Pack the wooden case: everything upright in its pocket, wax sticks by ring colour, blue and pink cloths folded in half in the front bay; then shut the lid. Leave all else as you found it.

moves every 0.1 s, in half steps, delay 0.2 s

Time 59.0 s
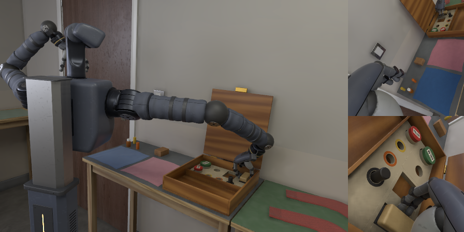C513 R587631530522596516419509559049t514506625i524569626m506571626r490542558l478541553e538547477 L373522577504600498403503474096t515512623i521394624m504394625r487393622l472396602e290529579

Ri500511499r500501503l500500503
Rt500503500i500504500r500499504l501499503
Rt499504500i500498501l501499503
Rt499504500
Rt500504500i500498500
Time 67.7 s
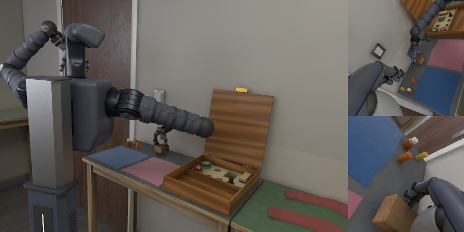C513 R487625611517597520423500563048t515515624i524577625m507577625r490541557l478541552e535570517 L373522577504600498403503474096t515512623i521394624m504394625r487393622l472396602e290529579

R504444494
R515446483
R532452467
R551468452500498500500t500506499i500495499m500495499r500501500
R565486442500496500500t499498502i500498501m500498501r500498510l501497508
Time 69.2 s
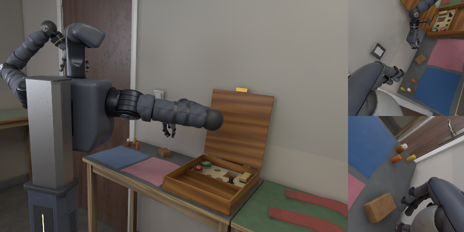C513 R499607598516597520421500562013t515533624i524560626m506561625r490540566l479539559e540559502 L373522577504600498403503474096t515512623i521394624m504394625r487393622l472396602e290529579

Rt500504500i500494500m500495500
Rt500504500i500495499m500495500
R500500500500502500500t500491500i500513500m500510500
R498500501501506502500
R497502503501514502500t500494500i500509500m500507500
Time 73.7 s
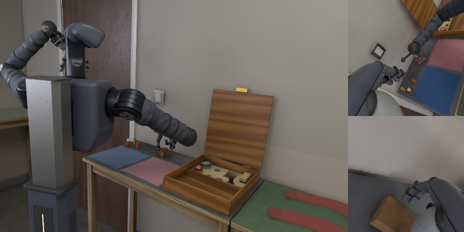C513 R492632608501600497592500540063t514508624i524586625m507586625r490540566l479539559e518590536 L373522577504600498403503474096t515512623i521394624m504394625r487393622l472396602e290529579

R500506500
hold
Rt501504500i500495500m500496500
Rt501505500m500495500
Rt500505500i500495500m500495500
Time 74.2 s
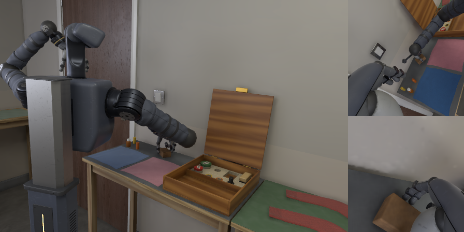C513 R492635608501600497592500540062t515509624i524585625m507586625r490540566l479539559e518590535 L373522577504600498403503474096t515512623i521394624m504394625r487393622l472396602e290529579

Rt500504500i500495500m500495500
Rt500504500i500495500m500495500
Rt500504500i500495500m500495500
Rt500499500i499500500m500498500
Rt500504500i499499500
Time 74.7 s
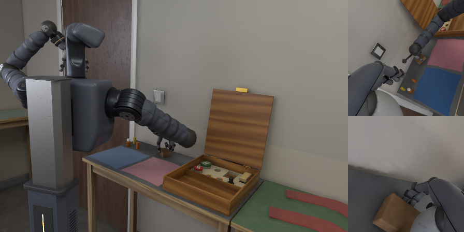C513 R492635608501600497592500540049t515513625i524578625m507578625r490540566l479539559e518590535 L373522577504600498403503474096t515512623i521394624m504394625r487393622l472396602e290529579

Rt501509499i499497500m499497499r500500497l500501498
Rt501513499i500494500m499496499l501500497
Rm500495499r500500497l501500497
Rt500512499i500493499m500494499r500500497l501500497
Rm500493499r500500497
Rr500500497l500500498
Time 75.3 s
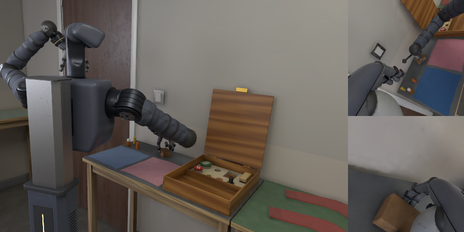C513 R492635608501600497592500540048t515515625i524578626m506578625r490540563l479539556e518590535 L373522577504600498403503474096t515512623i521394624m504394625r487393622l472396602e290529579

Rm500494499r500500497l500500498
hold
hold
R500494500t501513498r500501498l500501499
R500490500
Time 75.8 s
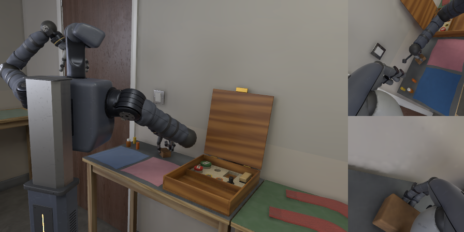C513 R492635608501600497592500540048t515515625i524577625m507577625r490540559l479539553e518590535 L373522577504600498403503474096t515512623i521394624m504394625r487393622l472396602e290529579

R500488500
R500488500r499501499l500501499
R500486500
R500488500e504490505
R500490500r500502499l500501499
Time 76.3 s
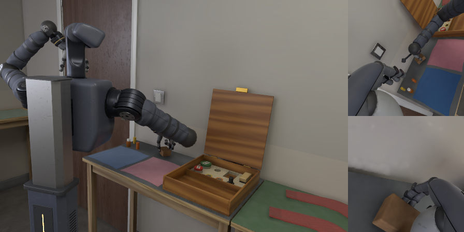C513 R492632608501600497592500540048t515515624i524577625m507577626r490541557l478541552e518589536 L373522577504600498403503474096t515512623i521394624m504394625r487393622l472396602e290529579

R500490500
hold
hold
hold
R504494494500496500500
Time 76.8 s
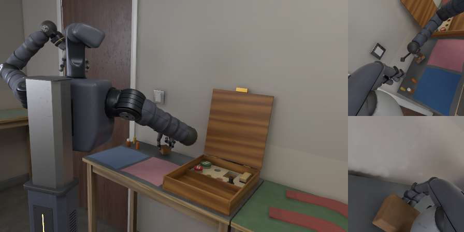C513 R492630608501600497592500540048t515515624i524577625m507577626r490543556l478542551e519588536 L373522577504600498403503474096t515512623i521394624m504394625r487393622l472396602e290529579

R506488489500490500500
R509482481500482500500
R512478477500478500500
R515474474500474500500
R514472472500472500500
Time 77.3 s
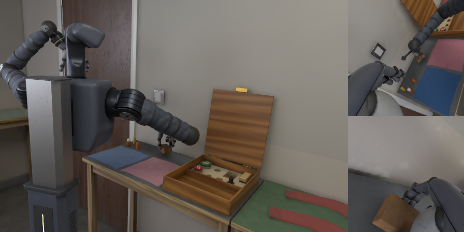C513 R494627605502600497587500549048t515515624i524577625m507577626r490543556l478542551e523585531 L373522577504600498403503474096t515512623i521394624m504394625r487393622l472396602e290529579

R514472472500474500500
R515474474500474500500
R515474474500474500500
R515474474498474501500
R519476473500474500500
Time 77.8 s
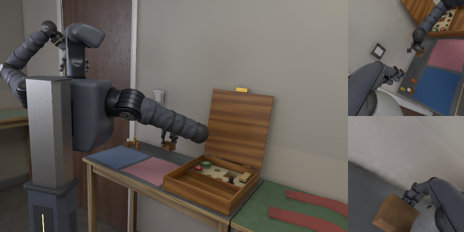C513 R498619598503600498572500569048t515515624i524577625m507577626r490543556l478542551e532577519 L373522577504600498403503474096t515512623i521394624m504394625r487393622l472396602e290529579

R522480471500474500500
R524486470500472500500
R529488470501472502500
R532490467499472503500
R535492465498472501500
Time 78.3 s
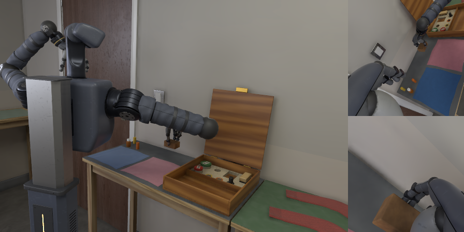C513 R504614590503600498552500586048t515515624i524577625m507577626r490543556l478542551e538566502 L373522577504600498403503474096t515512623i521394624m504394625r487393622l472396602e290529579

R537494465500472500500
R539494464500470500500
R539494464500470500500
R539494464501470502500
R537494465501470502500
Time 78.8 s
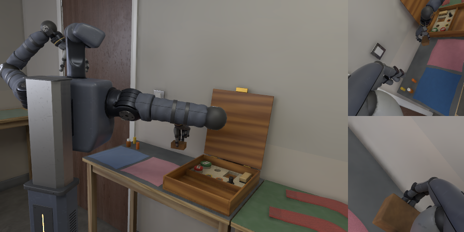C513 R514612581504600499526500597048t515515624i524577625m507577626r490543556l478542551e539549483 L373522577504600498403503474096t515512623i521394624m504394625r487393622l472396602e290529579

R537494465500470500500
R539494464500470500500
R539494464500470500500t502512498i499493499e484462463
R541494463500470500500
R542494465500470500500
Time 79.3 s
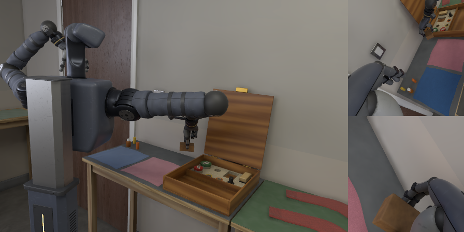C513 R524611571504600500498500600048t515515624i524577625m507577626r490543556l478542551e535535471 L373522577504600498403503474096t515512623i521394624m504394625r487393622l472396602e290529579

R546496465500468500500
R549496466500468500500
R549496466500470500500
R551498467500470500500
R552498469500472500500
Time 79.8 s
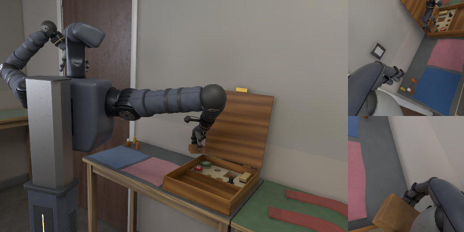C513 R537609561504600501470500595048t516515624i523577625m507577626r490543556l478542551e532533465 L373522577504600498403503474096t515512623i521394624m504394625r487393622l472396602e290529579

R553498471500472500500
R553500471500472500500
R553500471498474501500
R556500472498474501500
R556500472500474500500t500513499
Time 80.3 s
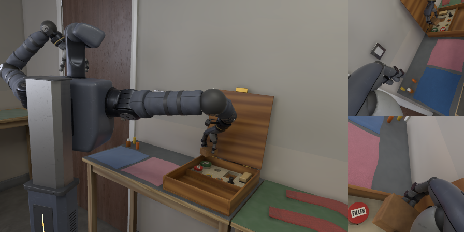C513 R551609552503600502446500584048t516515624i523577625m507577626r490543556l478542551e534537466 L373522577504600498403503474096t515512623i521394624m504394625r487393622l472396602e290529579

R553500471499476498500
R555500470499476498500
R556500472500474500500
R552504474500476500500
R543516479497480499500
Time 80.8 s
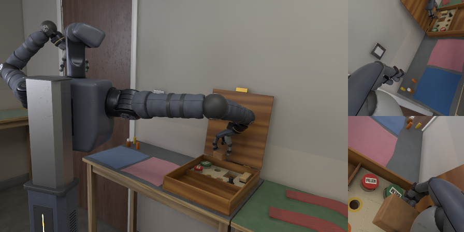C513 R566609544502600503427500569048t515515625i523577625m507577626r490543556l478542551e537542473 L373522577504600498403503474096t515512623i521394624m504394625r487393622l472396602e290529579

R532526484497484499500
R518532490
R505534496
R500534500
R500532500
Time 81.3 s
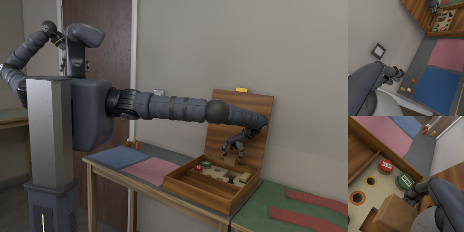C513 R575615540501600503418500558048t515515625i523577625m507577626r490543556l478542551e539547480 L373522577504600498403503474096t515512623i521394624m504394625r487393622l472396602e290529579

R500530500
R499526498
R500522500
R500520500
R500520500
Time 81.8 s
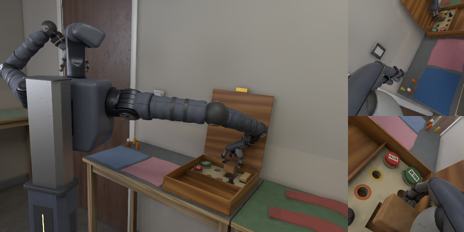C513 R575623539502600502418500558048t515515625i523577625m507577626r490543556l478542551e539549482 L373522577504600498403503474096t515512623i521394624m504394625r487393622l472396602e290529579

R500518500
R498510501
hold
hold
hold
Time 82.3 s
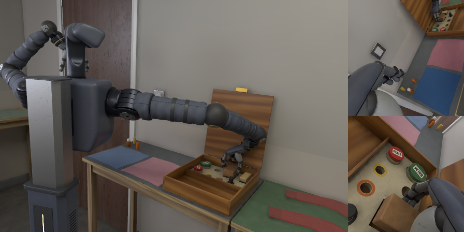C513 R575628540502600502418500558048t515515625i523577625m507577626r490543556l478542551e539551484 L373522577504600498403503474096t515512623i521394624m504394625r487393622l472396602e290529579

R500500500
R502502499500498500500
R504504498
R504504498t499513498m500494498
R500506500
R498508501
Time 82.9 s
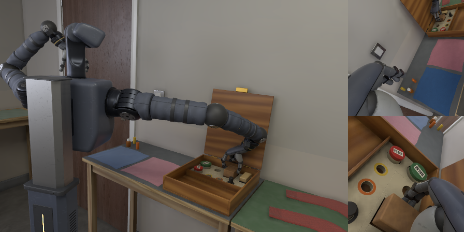C513 R576628539502600502418500557047t515515624i523577625m507577625r490543556l478542551e539551484 L373522577504600498403503474096t515512623i521394624m504394625r487393622l472396602e290529579

R500508500
R500508500
R500508500t502512499
R500508500
R500508500
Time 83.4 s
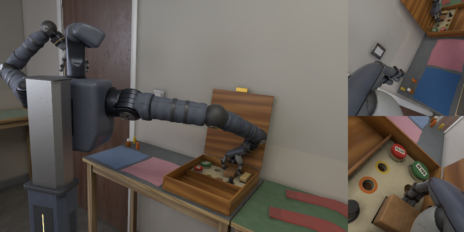C513 R576631539502600502418500557047t514515624i523577625m507577625r490543556l478542551e540552485 L373522577504600498403503474096t515512623i521394624m504394625r487393622l472396602e290529579

R500506500
hold
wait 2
Rt500507500i500497500m500497500
Rt499500500i500499500m500499500
Rt500499500i500502500m500502500
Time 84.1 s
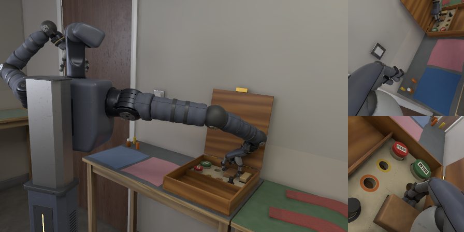C513 R576632539502600502418500557048t515514625i523577625m507577625r490543556l478542551e540553486 L373522577504600498403503474096t515512623i521394624m504394625r487393622l472396602e290529579

Rt500497500i500503500m500503500
Rt500497500i500504500m500504500
Rt500497500i500503500
Rt500499500i500503500m500503500r500499502l500499501
Rr500498506l501498505
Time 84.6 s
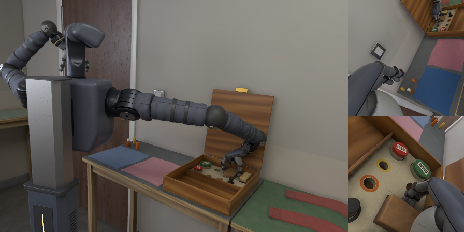C513 R576632539502600502418500557055t514511625i524581626m507581625r490543556l478542551e540553486 L373522577504600498403503474096t515512623i521394624m504394625r487393622l472396602e290529579

Rr500498504l500498504
Rr500497504l501499506
Rr500498504
Rl501500504
Rt501501500
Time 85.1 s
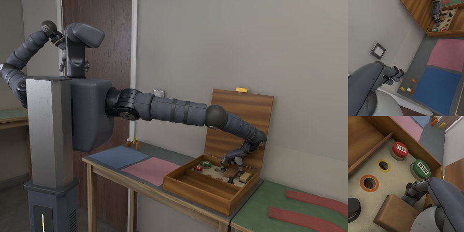C513 R576632539502600502418500557058t514510625i524583625m507583625r490540561l478539556e540553486 L373522577504600498403503474096t515512623i521394624m504394625r487393622l472396602e290529579

R499492498r500501502
R499480498
R499468498
R499460498
R497458497
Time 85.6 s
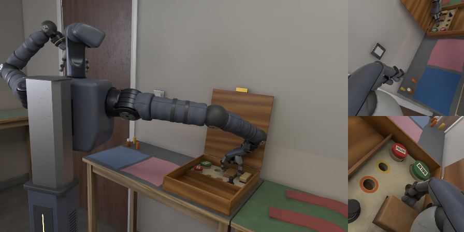C513 R576629539502600502418500557057t515511625i524583625m507583625r490540565l479540559e539551484 L373522577504600498403503474096t515512623i521394624m504394625r487393622l472396602e290529579

R498456496
R496454500
R492452501500502500500
R477456512500508500500i500499500m499499500
R454462526500516500500
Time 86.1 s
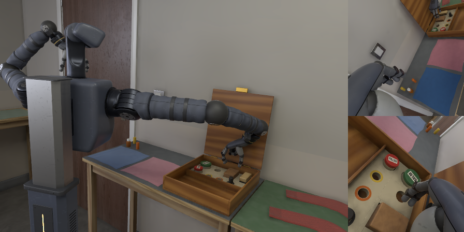C513 R575617539502600502418500557057t515511625i524583625m507583625r490540566l479540559e538546479 L373522577504600498403503474096t515512623i521394624m504394625r487393622l472396602e290529579

R433474537501524502500t500503500
R421486544501530502500t500507500i500497500m500497500r500500499l500500499
R414494549501532502500t500501500i500499500m500499500r500500501l500499500e489484468
R414496549501532502500
R414496549501532502500t500498500r500500501l500500501
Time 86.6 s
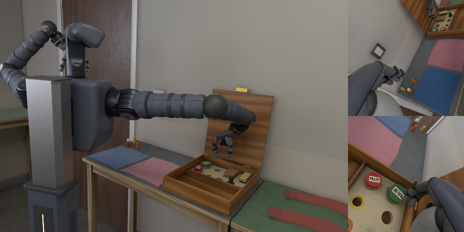C513 R559610548502600501431500573051t515515625i524581626m506581625r490540565l479540559e535539469 L372522577504600498403503474096t515512623i521394624m504394625r487393622l472396602e290529579

R414496549499530503500
R413494550501530502500t500503500i500498500m500498500
R413494552501532502500t500507499i500496499m500496499r500501498l501500498
R415494551501534502500t500502500i500499500m500499500r500500499l501500500
R414494549499532503500t500499500r500500501
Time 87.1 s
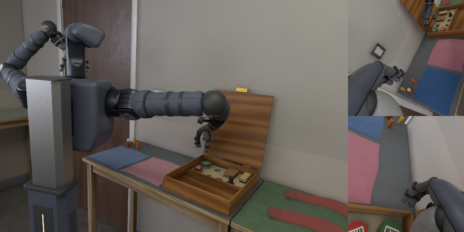C513 R536608562502600501456500590051t515514625i524580625m506580625r490540566l478539560e534536468 L373522577504600498403503474096t515512623i521394624m504394625r487393622l472396602e290529579

R414496549499532503500i500501500m500500501r500500501l500500501
R418496552501532502500
R420496553501532502500i500499500
R422498552500532500500
R423498554500532500500t500501500
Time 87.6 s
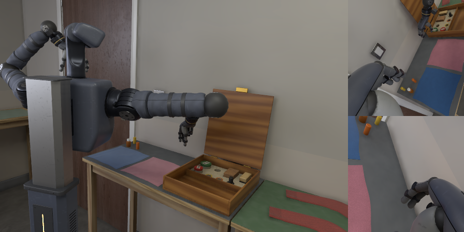C513 R512607576500600500484500599049t515515625i524579625m506579626r490540566l479539560e538544479 L373522577504600498403503474096t515512623i521394624m504394625r487393622l472396602e290529579

R426498555500532500500i500499500
R428498556502532499500t500503500i500499500m500498499
R428500556502530499500t500501500m500499500
R428500555500530500500t500503500i500499500m500498500e468568620
R428502555500530500500t500500499m501500500e457556620
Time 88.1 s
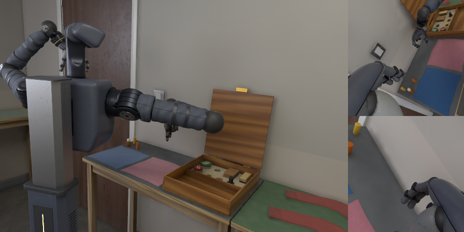C513 R492607591500600500513500599046t515517625i524578625m506577625r490540566l479539560e538567506 L373522577504600498403503474096t515512623i521394624m504394625r487393622l472396602e290529579

R428500556500528500500t500501500i500499500m500499500
R428502556499528498500t500499500
R429502554499528498500t499500500i500499500
R428500555500528500500
R428500555500528500500t500501500i500499500
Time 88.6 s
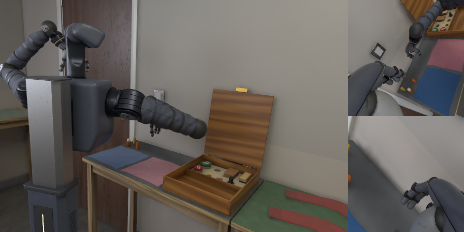C513 R472607607500600500540500592044t515517624i524577625m506576625r490540566l479539560e522580538 L373522577504600498403503474096t515512623i521394624m504394625r487393622l472396602e290529579

R428502555500530500500e414506584
R429502554500530500500t501503500i500499500m500498500
R429500554502528499500t500501500m500499500
R429500554502528499500t500503500i500499500m500498500
R428500555500528500500t500499500m501500500e408476559
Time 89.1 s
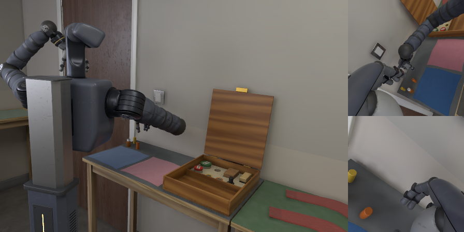C513 R453607623500600500564500577041t515519624i524576625m506575625r490540566l479539560e498582561 L373522577504600498403503474096t515512623i521394624m504394625r487393622l472396602e290529579

R434510550500526500500t500499500i500499500e423460550
R444520543502522499500t500499500e436458538
R461532532502516499500e454470524
R479540518501510502500e472490512
R492542508e487508501
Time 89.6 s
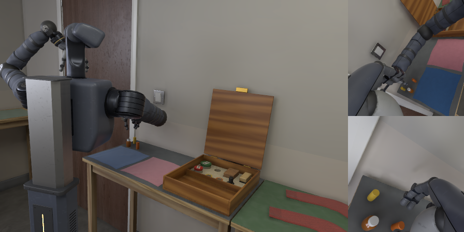C513 R435611636501600500580500559041t515519624i524574625m507575625r490540566l479539560e477574573 L372522577504600498403503474096t515512623i521394624m504394625r487393622l472396602e290529579

R497540503
R500534500
R499528498
R500520500
hold
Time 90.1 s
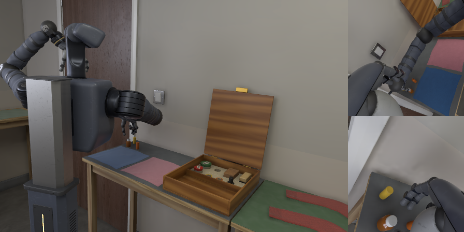C513 R433621638500600500582500557041t515519624i524574625m507575625r490540566l479539560e475577573 L373522577504600498403503474096t515512623i521394624m504394625r487393622l472396602e290529579

hold
hold
hold
R499506498t500501500m499499500
R499512498t500505499i500498499m499497499r500500499l500500499
R500516500t500502500i500498500m500498500r499500500l500500499
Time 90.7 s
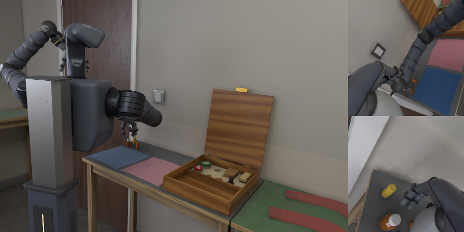C513 R433623638500600500582500557041t515519624i524574625m507575625r490540566l479539560e475578572 L372522577504600498403503474096t515512623i521394624m504394625r487393622l472396602e290529579

R500516500t500503500m500498500r500500499
R500518500t500500501r500500501l500500501
R500518500t500503500i500499500m500498500r501500500l501500500
R500516500t500501500i500498500r500500501l500500501
R500512500
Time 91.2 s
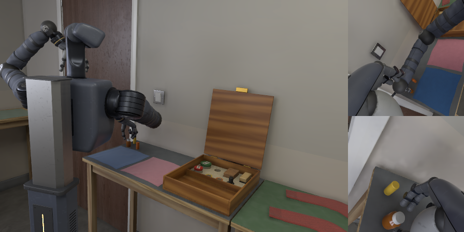C513 R433628638500600500582500557035t515522624i523572625m506572625r490540566l479539559e475580572 L372522577504600498403503474096t515512623i521394624m504394625r487393622l472396602e290529579

R500508500t500499500
hold
hold
Rt500504500i500496500m500496500
Rt500505500m500495500
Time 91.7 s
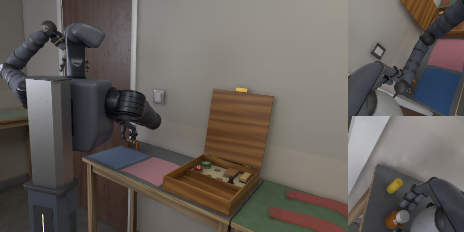C513 R433630638500600500582500557033t515523624i523571625m506571625r490540566l478539560e474581571 L372522577504600498403503474096t515512623i521394624m504394625r487393622l472396602e290529579

Ri500495500m500495500
Rt500504500i500495500m500495500
Rt500504500i500495500m500495500
Rt500504500i500495500m500495500
Rt500504500i500495500m500495500
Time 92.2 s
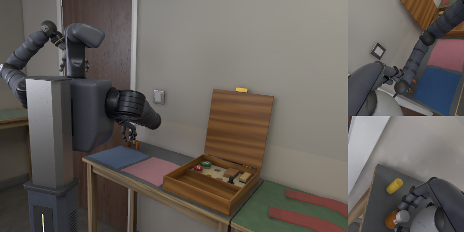C513 R433630638500600500582500557019t515529624i524563625m506563625r490540566l478539560e474581571 L372522577504600498403503474096t515512623i521394624m504394625r487393622l472396602e290529579

Rt500499500i500497500m500495500
Rt500504499i500499499m500499499r500500499l501500499
Rt501509498i499498499m500497498r500500497l501500498
Rt501514496i499496498m500496497l501500497
Rr500500497
Ri499494499m499494498r500500497l501500497
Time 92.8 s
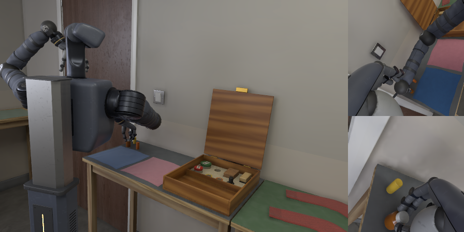C513 R433630638500600500582500557015t515531624i524561625m506561625r490540565l479539559e474581571 L372522577504600498403503474096t515512623i521394624m504394625r487393622l472396602e290529579

Ri499493498r500500497
Rr500500497l500500498
Rr500500497l500500498
hold
Rr500501497l500501498
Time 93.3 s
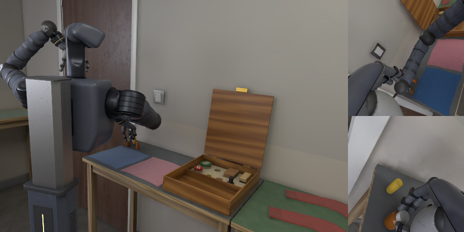C513 R433630638500600500582500557014t515532624i524561625m506560625r490540560l479539554e474581571 L372522577504600498403503474096t515512623i521394624m504394625r487393622l472396602e290529579

hold
R499498498
R499490498r499501499l500501499
R502482499
R503476501
R500472500r500501499l500501499
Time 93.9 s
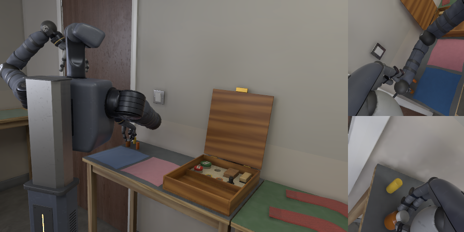C513 R433629638500600500582500557014t515532624i524561625m506560625r490541557l478541552e475580572 L372522577504600498403503474096t515512623i521394624m504394625r487393622l472396602e290529579

R501468497e506478508
R505466496e509480507
R511460491e517480504
R515456485e525474502
R522452480e535458505
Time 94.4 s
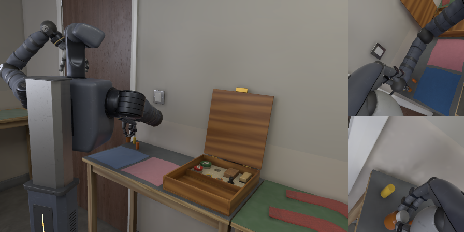C513 R434620637500600500582500557014t515532624i524561625m506560625r490542556l478542551e477576573 L372522577504600498403503474096t515512623i521394624m504394625r487393622l472396602e290529579

R528456475e545448503
R544466466e559448495
R558478458e573452482
R567488452e575444477
R572492450e574434471
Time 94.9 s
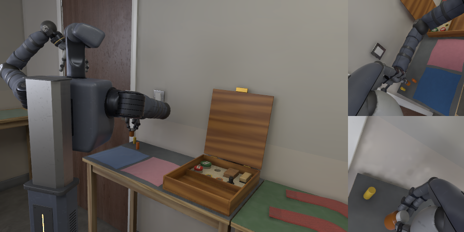C513 R442610630500600500582500557014t515532624i524561625m506560625r490542556l478542551e492563571 L372522577504600498403503474096t515512623i521394624m504394625r487393622l472396602e290529579

R574496449e574452460
R572496450e573476452
R571498448e569490447
R572496450e564490445
R573496452
